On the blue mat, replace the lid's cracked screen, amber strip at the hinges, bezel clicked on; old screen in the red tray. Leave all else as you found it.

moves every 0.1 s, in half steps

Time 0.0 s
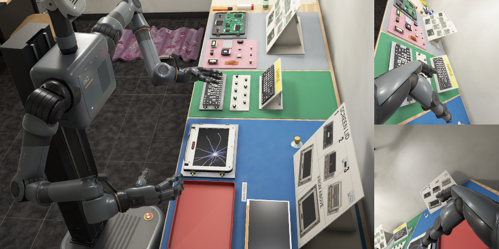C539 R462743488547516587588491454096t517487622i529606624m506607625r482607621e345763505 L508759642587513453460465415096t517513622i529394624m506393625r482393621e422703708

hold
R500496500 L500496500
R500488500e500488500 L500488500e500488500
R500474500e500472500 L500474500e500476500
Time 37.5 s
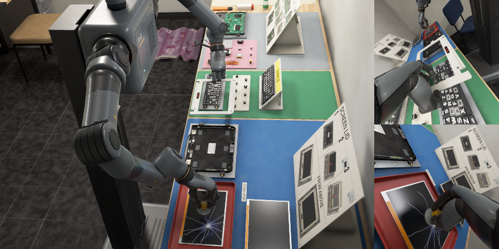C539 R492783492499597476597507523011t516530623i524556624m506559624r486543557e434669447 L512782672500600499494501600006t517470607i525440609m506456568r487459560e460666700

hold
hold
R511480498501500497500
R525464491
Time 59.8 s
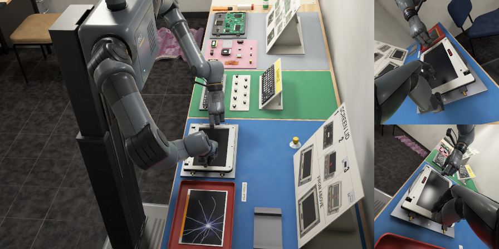C539 R495786543500600500533500594000t516541623i524552625m506552623r487541560e461683456 L506789604500600500493500600016t517476607i526432609m506456575r487460566e464695691

R500504500m500499501 L500506500
R500506500i500498500 L500508500t500497500i500505500
R500506500m500499500 L500506500t500498500i499505500
R500508500t501503500 L500506500i499505500
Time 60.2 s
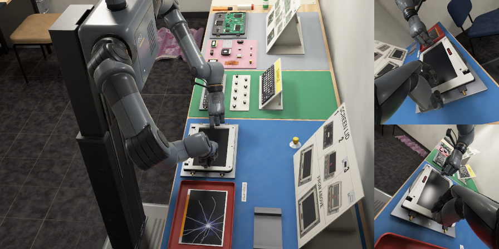C539 R495787543500600500533500594000t516541622i524552625m506551624r487541561e461683456 L506790604500600500493500600007t517471608i525438609m506456575r487460566e464696691

R500508500 L498506501t500498500i499505500
R500506500i500498499 L498506501t500497500i500505500
R500504500 L500506500t500497500i500505500
R500506500 L500506500t500496500i500505500
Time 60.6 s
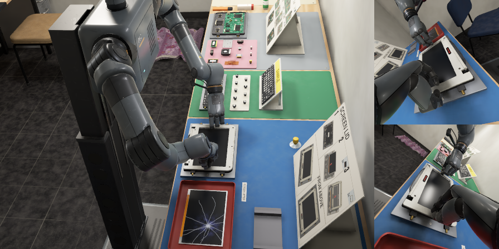C539 R495789543500600500533500594000t516541623i524552625m506551624r487541561e461685456 L506791604500600500493500600001t517468608i525445609m506456575r487460566e464697690

R500508500 L500506500t500496500i500505500
R500508500 L500508500t500496500
R499510498 L500510500t500496500
R499514498 L500510500t500496500
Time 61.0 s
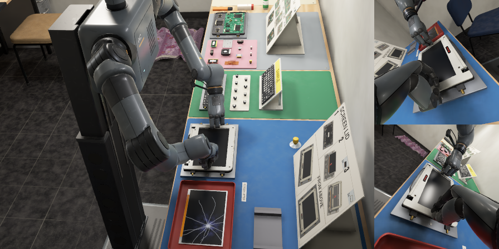C539 R495789543500600500533499594000t516541623i524551624m506551624r487541561e461686457 L506793604500600499493501600000t517464607i524449609m506456575r487460566e464697690

R501518497 L500514500t500496500
R500520496t500503499 L500518500
R499522494 L500518500t500497501
Rt501509496i500498499m500497498r500500501
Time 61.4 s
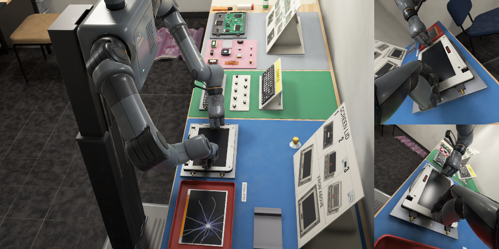C539 R496790544501600501533499595000t516540624i524549624m506551624r487541561e461686457 L506793604500600499493501600000t517462606i524450608m506456575r487460566e464698689

R499522491t504524489i499489496m500491495
Rt506536480i498481491m500486491r500500499 L500518500
Rt507537480i498481491m500487492r500500497
R499518491m500489493 L500514500t500503502i501492502
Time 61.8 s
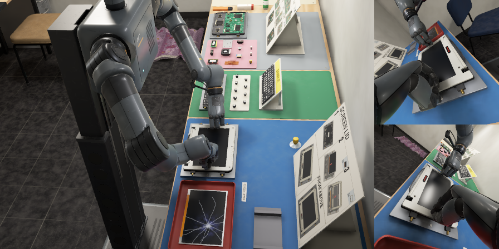C539 R496790544500600501533498594000t515540623i524548624m506546621r487541561e461686457 L506793604500600499493501600000t517462606i524450608m506456575r487460566e464698689

R498500492t505525488i499491496m500499497r500500501 L500498500t500510502i501485502
R498478492t502499498i501513502m500515502r500499505 L500478500t500518503i502477501
R498456497500502500500t502479501i502525501m500526503r500498507 L498460497501502497500t501524501i503473499
R496448500t501475502r500499506 L492452495t500514500i501487499
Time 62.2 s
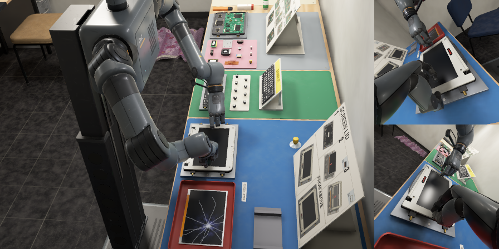C539 R496787542500600500533500594000t516543621i524554625m506554622r487541562e461682455 L506790604500600500494500600013t517474609i526432609m506456575r487460566e464695691

R494466501499502498500i502516499m500515502 L490454495500504500500t500504499i500497500
Rt500491500 L492458491i500504501
Rt500497500m500502500 L498474492
hold
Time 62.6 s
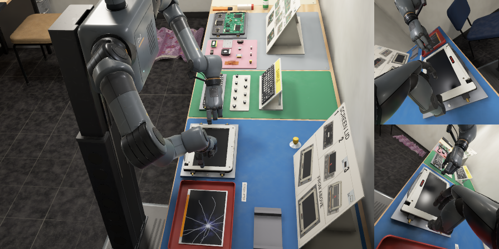C539 R495781543501600500535500594038t517519623i526574625m506574625r487540567e460680454 L504781602500600500496500600025t517482608i527425609m506456575r487460566e464691693

R500500500
hold
hold
hold
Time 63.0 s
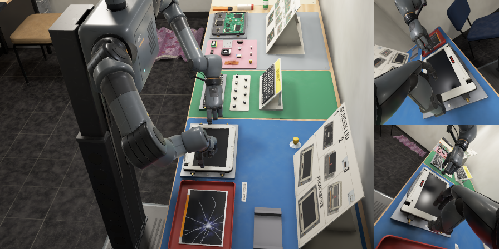C539 R495781543501600500535500594039t517518624i526575625m506575625r487540567e460680454 L504780602500600500496500600024t517482608i526426609m506456575r487460566e464691693

hold
hold
hold
R495458484501506490500t500495500i500505500m500505500 L498472515499496494500t500506503i501494503e479474515
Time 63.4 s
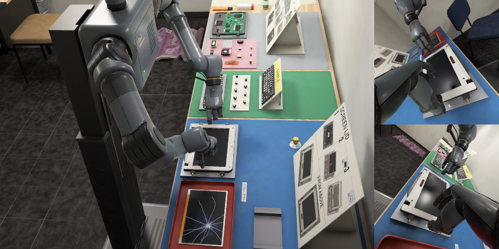C539 R495781543501600500535500594039t517518624i526575625m506575625r487540567e460680454 L504781602500600500496500600024t517482608i526426609m506456575r487460566e464691693

R487414468502512480500t500490500i501511500m500511500 L496444531494490487500t500512510i501488511
R482398459501514476500t500485500i501515500m500516500 L492434536495488484500t500514514i501488515
R481406462501514476500t500488500i501512500 L490434534495488484500t499510512
R491442477501508486500 L496442531495488484500i500496505
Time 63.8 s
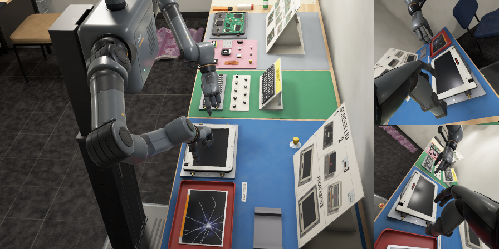C539 R492761535517599500543493590067t517505624i527589625m506589625r487540567e439669447 L503767609511599496488505599045t517496621i527412624m506456575r487460566e456676699

R499482494500502496500 L502450529496488486500t500501502e476420515
L503460524496490490500t500501501e501418509
L499480510t500501500i500499500e507454503
L497496502499500498500e503486501
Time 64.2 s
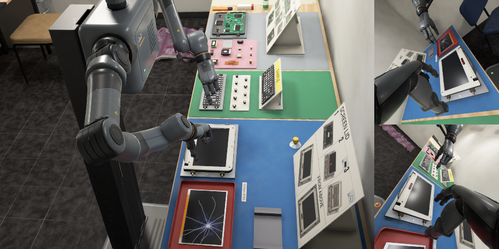C539 R492759534519598500543492590072t517502624i528591625m506591625r487540567e436668446 L504759613518598495483508598048t517497624i528410625m506456575r487460566e455662701

hold
hold
hold
hold
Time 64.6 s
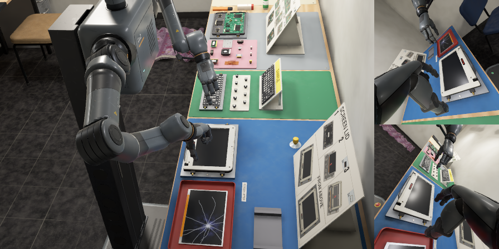C539 R492759534519598500543492590072t517502624i528591625m506591625r487540567e436668446 L503759613519598494483509598048t517498624i528410625m506456575r487460566e455662701

hold
hold
hold
hold
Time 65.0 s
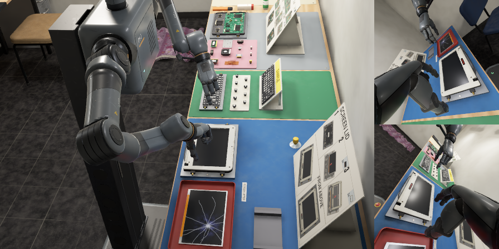C539 R492759534519598500543492590072t517502624i528591625m506591625r487540567e436668446 L503759613518598494483509598048t517498624i528410625m506456575r487460566e455662701

hold
hold
hold
hold
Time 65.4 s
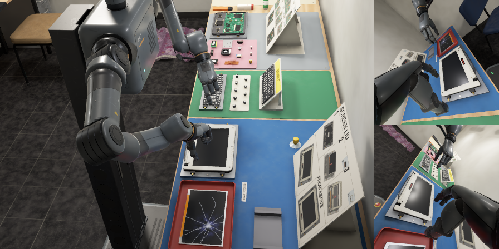C539 R492759534519598500543492590072t517502624i528591625m506591625r487540567e436668446 L503759613518598494483509598048t517498624i528410625m506456575r487460566e455662701

hold
hold
hold
hold
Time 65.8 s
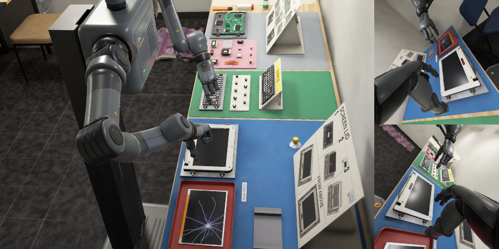C539 R492759534519598500543492590072t517502624i528591625m506591625r487540567e436668446 L503759613518598494483509598048t517498624i528410625m506456575r487460566e455662701

done
